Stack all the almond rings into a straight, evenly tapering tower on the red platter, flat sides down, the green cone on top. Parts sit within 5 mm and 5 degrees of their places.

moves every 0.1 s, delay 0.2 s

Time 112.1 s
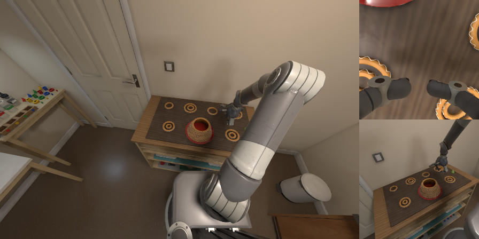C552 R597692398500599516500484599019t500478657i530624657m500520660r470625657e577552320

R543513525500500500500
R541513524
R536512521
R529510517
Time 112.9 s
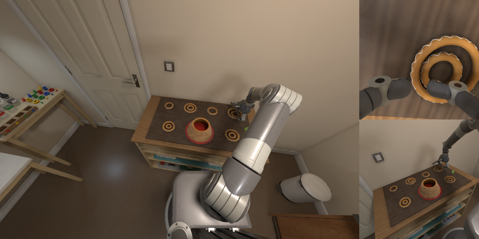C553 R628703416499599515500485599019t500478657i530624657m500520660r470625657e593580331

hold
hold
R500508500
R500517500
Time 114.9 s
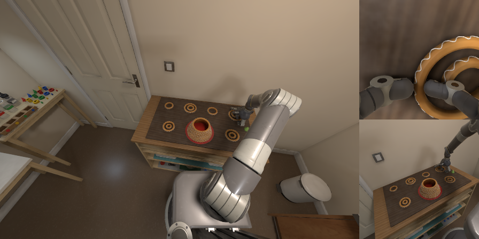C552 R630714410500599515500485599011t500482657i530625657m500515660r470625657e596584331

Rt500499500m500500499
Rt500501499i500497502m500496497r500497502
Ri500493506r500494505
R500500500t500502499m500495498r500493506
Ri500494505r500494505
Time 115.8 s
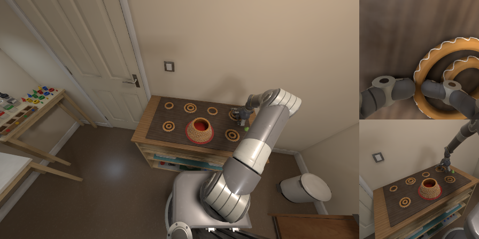C552 R630714410500599515500485599007t500483657i530616664m500513660r470616664e595584331

Rt500504498i500498501m500494497r500495503
Rt500505498i500496502m500493497r500494504
R500499501i500494504m500492496r500494504
R500497503t500506497i500493504m500491496r500494504
R500496505t500507497i500492505m500490495r500492505
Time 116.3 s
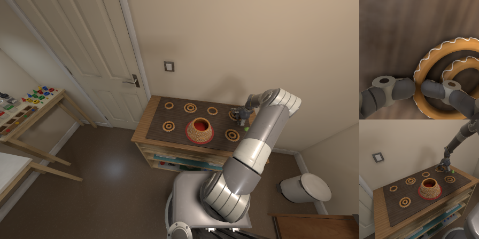C553 R630714411500599515500485599006t500483658i530610668m500512660r470610668e595584331

R500495505t500507496i500493504m500489494r500492504
R500492503t500508496i500493504r500493503
R500490501i500494503m500488493r500494503
R500488500i500495502r500495502
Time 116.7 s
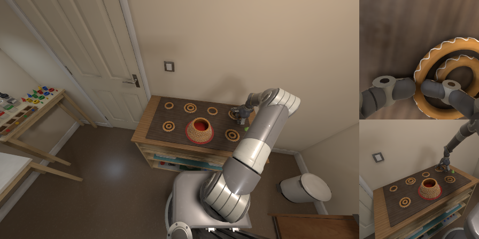C553 R630712412500599515500485599006t500483658i530603673m500512661r470602673e595584331

R499486499
R493485496501500500500t500507496i500496502r500497501
R485486492502500500500
R474486486503500500500
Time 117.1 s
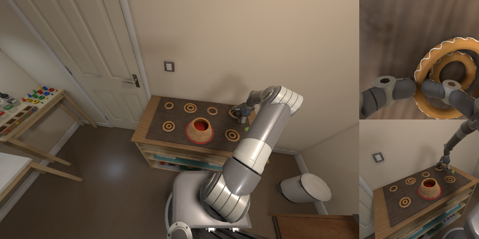C553 R629706412500599515500485599006t500484658i530597675m500513661r470595675e594581330

R466485482504500500500
R460483479503500500500
R457482478
R455481478500500501500
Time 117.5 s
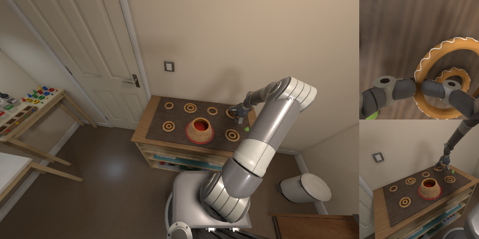C553 R617700406501598520500480598006t500484658i530596676m500513661r470595676e590568325

R455481477500500501500
R455481477
R455481477
R455481477
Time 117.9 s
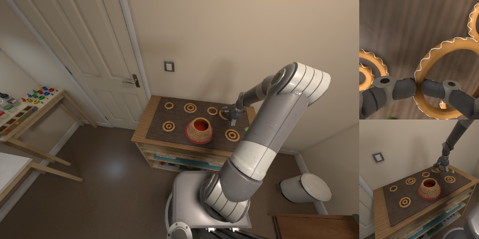C552 R597692396500598521500479598006t500484658i530595676m500513661r470595676e579553318

R456481477
R456482477
R455484477
R454485477
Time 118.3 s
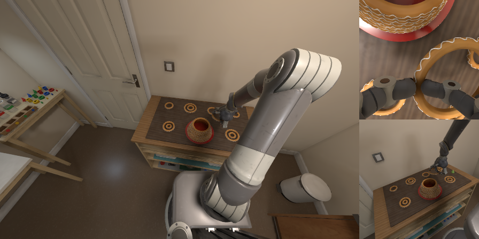C552 R577683386500598521500479598006t500484658i530595676m500513661r470595676e566541310

R454487477
R455491477
R457495479
R464502482
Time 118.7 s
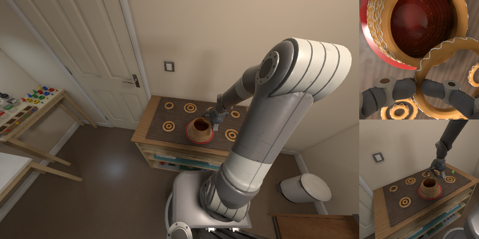C552 R556677376500598521500479598006t500484658i530595676m500513661r470595676e553532301

R472508486
R483511492
R493510497
R498507499
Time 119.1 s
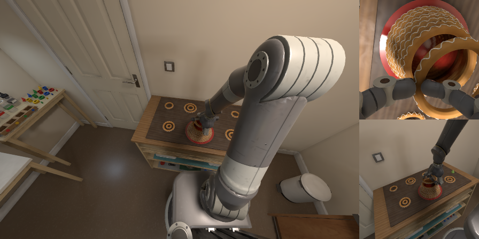C552 R542679368500598521500479598006t500484658i530595676m500513661r470595676e545529297

hold
hold
hold
R500505499
R499510498
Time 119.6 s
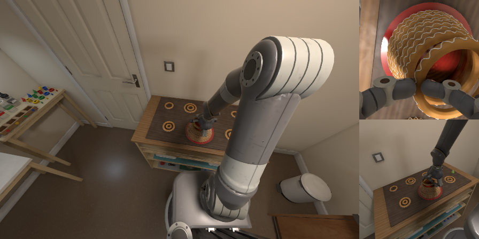C552 R541681368500598521500479598006t500484658i530595676m500513661r470595676e544530300

R499512498
R500511499
R500508499
R500505499t500505497m500490494
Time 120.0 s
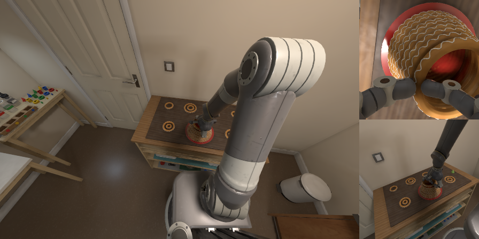C553 R540685367500598521500479598006t500484658i530595676m500513661r470595676e544532303

Rt500502499m500497498
Rt500499500i500499500m500501500
Rt500497500m500502500
Rt500496500m500504500
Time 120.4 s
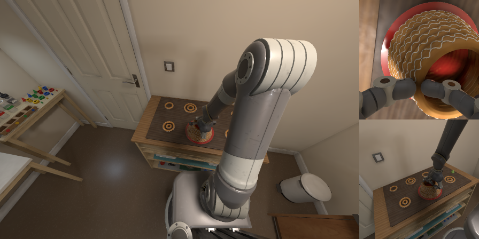C552 R540687367500598521500479598006t500484658i530596676m500512661r470595676e544533305

Rt500495500m500505500
Ri500511495m500506500r500513493
Rt500498500i500523487m500504499r500517491
R500498501i500522486r500521488
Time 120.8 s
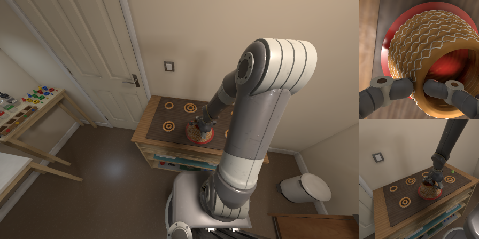C552 R540687367500598521500479598014t500480658i530597675m500517661r470595675e543533305

R500496501i500513490
R500492500i500508493r500511491
R500489499i500509492r500508494
R499486502r500506495e504495488
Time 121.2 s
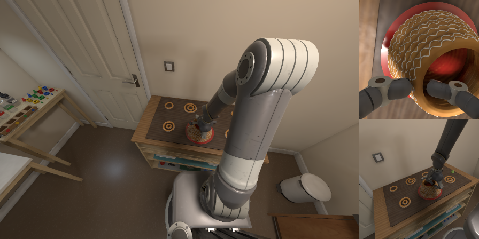C553 R540686367500598521500479598018t500478657i530617664m500520660r470617663e543532304

R499483508i500505496m500499500
R497484518i500504496
R494487529i500502498
R491492539
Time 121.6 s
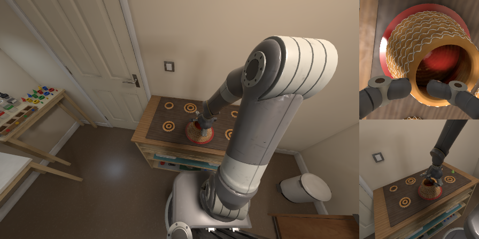C552 R540679370500598521500479598018t500478658i530624658m500520660r470624657e544530299

R490497546
R490501548499500500500
R490503549499500500500
R490505549499500500500
